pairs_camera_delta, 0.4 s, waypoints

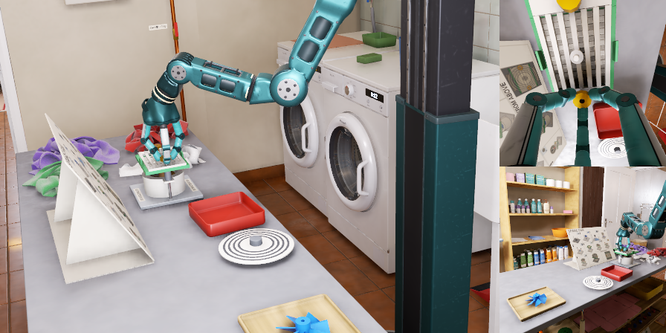R -217 -26 1737, 7 93 35, 95 5 -30, 23, tips 0 -20 152, 17 10 151, -17 10 151. Base. Camera 1514, -7 -94 -35

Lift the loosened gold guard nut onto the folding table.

position x=+1 y=-19 z=-2 rotation rx=-0.2 ry=+0.6 rz=+0.3 grip=-15 thumb thumb_x=+0 thumb_y=+9 thumb_z=-3 index index_x=-11 index_y=-7 index_z=-5 middle middle_x=+12 middle_y=-7 middle_z=-6 | base forward=+0 left=+0 turn_left=+0.0
